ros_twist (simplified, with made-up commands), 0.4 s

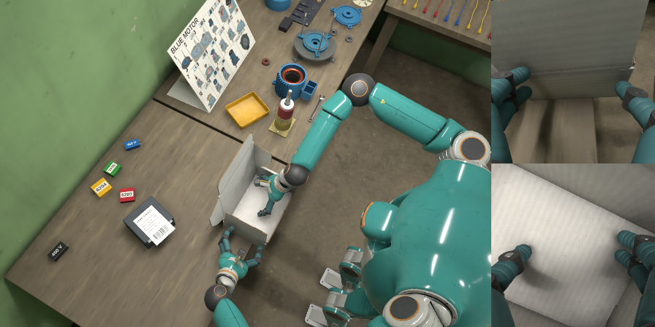R 498 -6 822, 35 14 -93, 46 -89 4, 93, tips 0 -55 146, 12 55 146, -12 55 147. L 472 168 875, 9 -87 -48, -98 1 -20, 92, tips 0 56 145, 12 -54 147, -12 -54 147. Base. Camera 356 508 2086, 18 -43 -89, -89 -46 5

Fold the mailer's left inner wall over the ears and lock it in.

right_twist: {linear: {x: 0.000, y: 0.000, z: 0.000}, angular: {x: 0.00, y: 0.00, z: 0.00}}
right_gripper: {position: 0.095}
right_thumb: {thumb_x: 0.000, thumb_y: 0.000, thumb_z: 0.000}
right_index: {index_x: 0.000, index_y: 0.000, index_z: 0.000}
right_middle: {middle_x: 0.000, middle_y: 0.000, middle_z: 0.000}
left_twist: {linear: {x: 0.001, y: -0.035, z: 0.014}, angular: {x: 0.36, y: -0.27, z: -0.12}}
left_gripper: {position: 0.093}
left_thumb: {thumb_x: 0.000, thumb_y: 0.000, thumb_z: 0.000}
left_index: {index_x: 0.000, index_y: 0.000, index_z: 0.000}
left_middle: {middle_x: 0.000, middle_y: 0.000, middle_z: 0.000}
cmd_vel: {linear: {x: 0.000, y: 0.000}, angular: {z: 0.000}}
